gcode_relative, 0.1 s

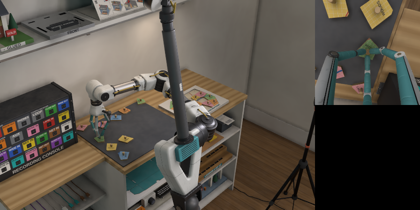R 607 41 42, 0 0 -100, 34 94 0, 10, tips 0 -11 200, 10 6 200, -10 6 200. Base. Camera -839 1088 1332, 59 -61 -53, -72 -69 0

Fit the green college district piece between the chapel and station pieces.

G91 G1 X-0.2 Y-0.3 Z-0.5 A0.0 B0.0 C0.0 S0.0
M100 (thumb) 0.0 2.5 0.2
M100 (index) -1.6 -1.0 0.3
M100 (middle) 1.1 -0.5 0.3
